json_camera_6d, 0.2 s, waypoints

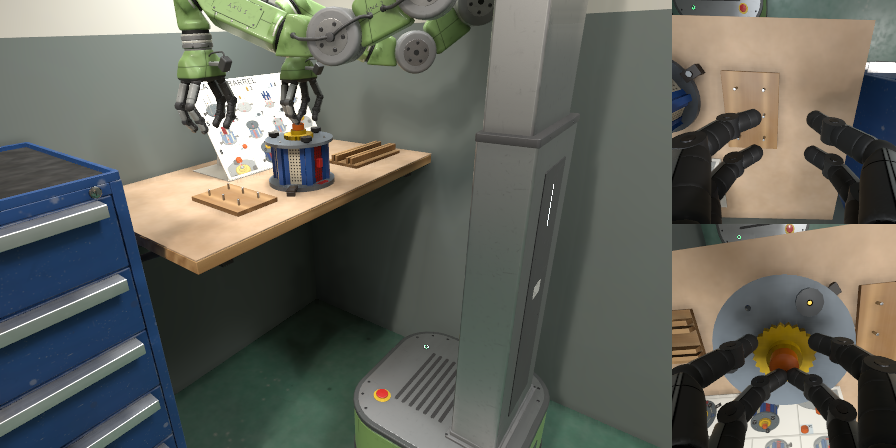R -91 -282 1154, 4 92 40, -71 31 -64, 43, tips 19 -30 147, 18 29 146, -18 9 149, -18 -5 148. L -270 -214 940, 4 91 40, -63 34 -70, 39, tips 18 27 146, 18 -28 146, -18 -28 147, -18 28 147. Base. Camera 1179, -4 -92 -40
{"right": {"position": [-0.091, -0.282, 1.154], "rotation": [0.707, 0.259, -0.658, -0.707, 0.308, -0.637], "gripper": 0.043, "thumb": [0.019, -0.030, 0.147], "index": [0.018, 0.029, 0.146], "middle": [-0.018, 0.009, 0.149], "ring": [-0.018, -0.005, 0.148]}, "left": {"position": [-0.270, -0.214, 0.940], "rotation": [0.772, 0.227, -0.593, -0.634, 0.336, -0.697], "gripper": 0.039, "thumb": [0.018, 0.027, 0.146], "index": [0.018, -0.028, 0.146], "middle": [-0.018, -0.028, 0.147], "ring": [-0.018, 0.028, 0.147]}, "base": [0.000, 0.000, 0.000]}

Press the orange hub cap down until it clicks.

{"right": {"position": [-0.091, -0.287, 1.151], "rotation": [0.707, 0.254, -0.660, -0.706, 0.308, -0.638], "gripper": 0.043, "thumb": [0.019, -0.030, 0.147], "index": [0.018, 0.030, 0.146], "middle": [-0.018, 0.009, 0.146], "ring": [-0.018, -0.009, 0.146]}, "left": {"position": [-0.270, -0.215, 0.940], "rotation": [0.772, 0.228, -0.593, -0.634, 0.335, -0.697], "gripper": 0.039, "thumb": [0.018, 0.028, 0.146], "index": [0.018, -0.029, 0.146], "middle": [-0.018, -0.028, 0.147], "ring": [-0.018, 0.028, 0.147]}, "base": [0.000, 0.000, 0.000]}
